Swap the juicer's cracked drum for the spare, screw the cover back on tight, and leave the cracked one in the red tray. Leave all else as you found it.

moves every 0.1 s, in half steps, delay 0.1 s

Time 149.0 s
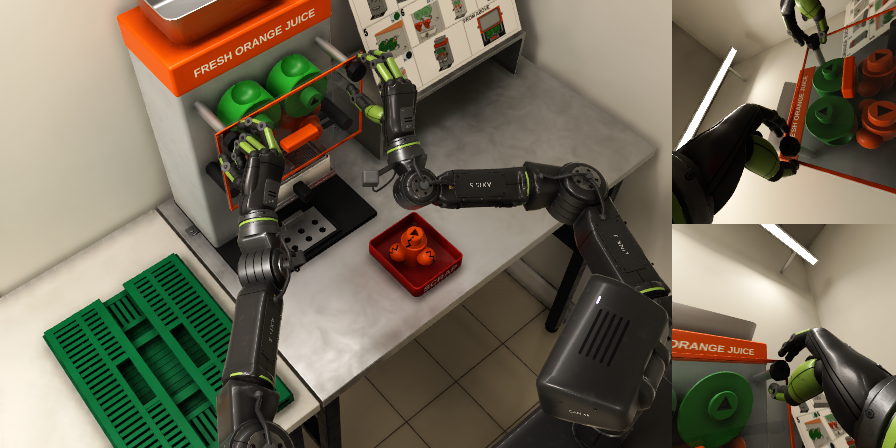C553 R504723499438500578536411528045t515517624i524577625m506576625r490540564l479539559e600762463 L455722460438500578438561450045t515483625i524423626m506423625r490460566l478461559e469732333

R503498498569500416500 L503500500571500417500
R503496498568498414500e576444498 L503498500571498417500e502558573
R503494498568498414500 L504498499571498417500
R502492496568500417500e550430480 L506498501571500417500e522546583
R502492496569500416500e534422472 L503498500569500416500
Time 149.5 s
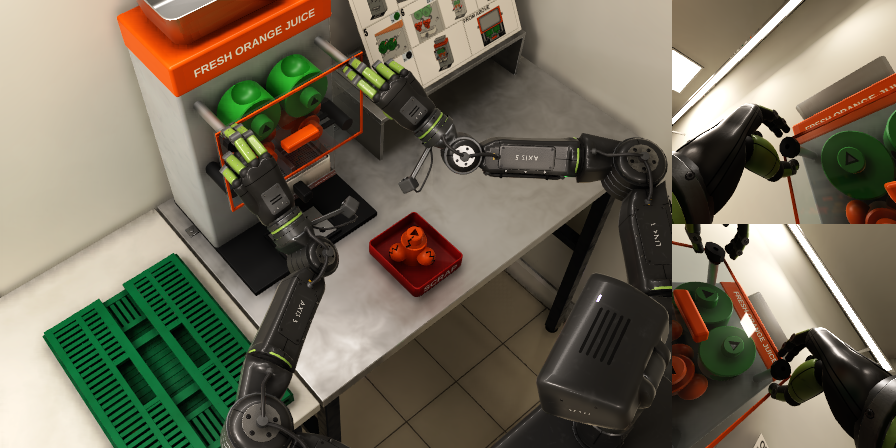C553 R504724500438500578458415467045t515517624i524577625m506576625r490540566l479539560e621748464 L455722460438500578509599508045t515483625i524423626m506423625r490460566l479461560e467748349

R499492496568498414500e519418466 L503496500569498416500
R499494496567500415500 L503498498569498416500
R499496496567500415500 L503498498569500416500e549524576
R501498494568500414500 L502498499569500416500
R501498494568502414500 L502496499569500416500e551500555
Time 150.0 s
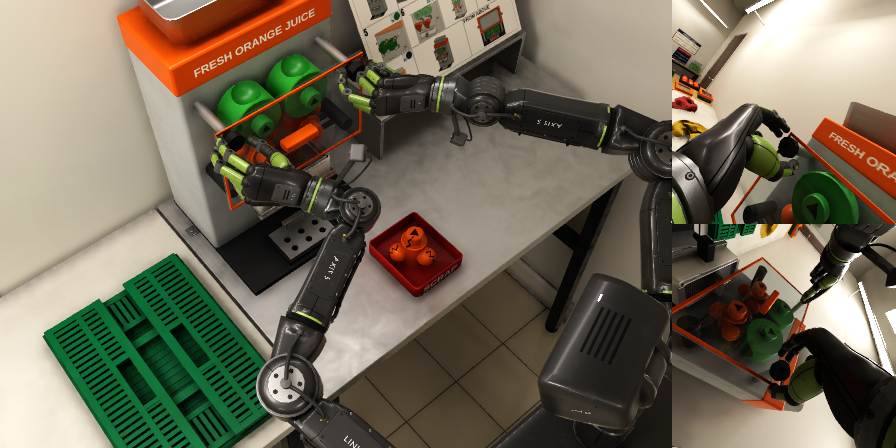C553 R505724500437499578423513438045t515517624i524577625m506576625r490540566l479539560e625726455 L455723460438500578574530560045t515483625i524423626m506423625r490460566l479461560e477757370

R498498494565502417500 L500498497568500417500
R498498494553502431500 L501496494556500431500
R500498493541500447500 L500498497542500449500
R499500496523500470500 L500496497524500472500
hold
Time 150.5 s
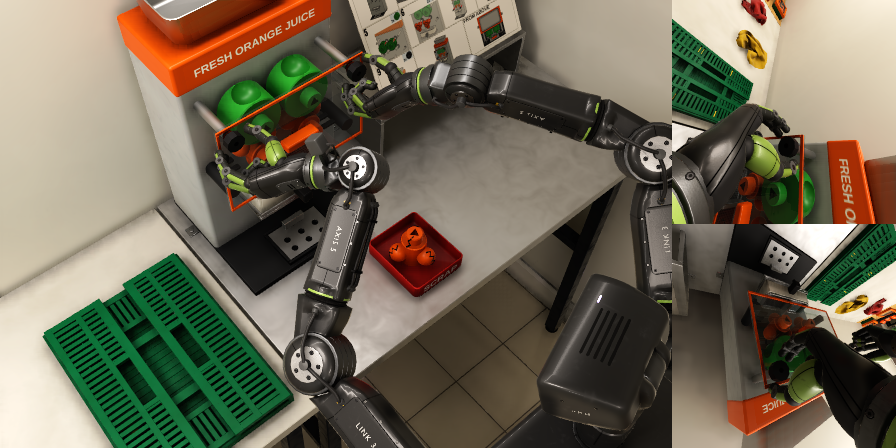C553 R505724499437500578455581463045t515517624i524577625m506576625r490540566l479539560e614714444 L455723460437500578568451555045t515483625i524423626m506423625r490460566l479461560e488757380

R502498499
hold
hold
hold
L500498497
